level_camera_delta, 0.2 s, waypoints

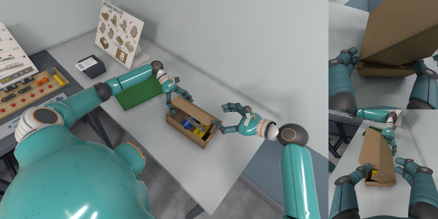R 231 542 385, -58 50 64, 63 -23 74, 54, tips 0 -36 146, 12 35 147, -12 35 147. L 104 688 549, 57 47 -68, -68 -19 -70, 114, tips 0 66 145, 12 -65 147, -12 -65 147. Base. Camera 759, 2 80 61, 100 -2 0

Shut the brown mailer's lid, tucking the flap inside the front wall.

R431501555469493519501t500500500i500501500m500500500 L499500501501500499499t500500500i500500500m500500500 B500500500
